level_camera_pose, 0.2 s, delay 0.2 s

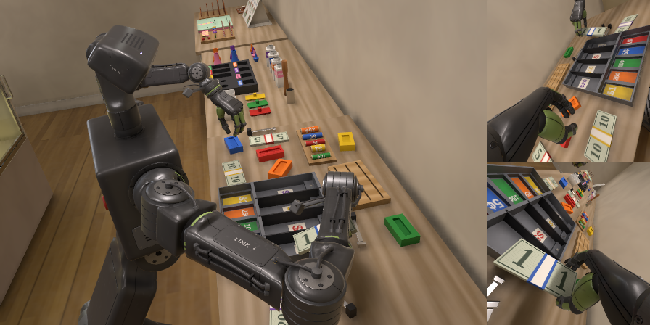R 163 725 817, 26 97 2, -7 0 100, 59, tips 14 11 125, 24 85 125, 7 85 125, -10 43 56, -22 42 50. L -123 665 1262, 0 100 -1, -87 0 49, 16, tips 15 -31 124, 24 -63 125, 6 -63 125, -10 -41 66, -21 -39 60. Base. Camera 847, -7 53 84, 99 12 0
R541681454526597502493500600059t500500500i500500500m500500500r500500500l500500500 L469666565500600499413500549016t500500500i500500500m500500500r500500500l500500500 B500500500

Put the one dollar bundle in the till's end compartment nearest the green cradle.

R525679462533594504489500599044t505549484i497469494m499476494
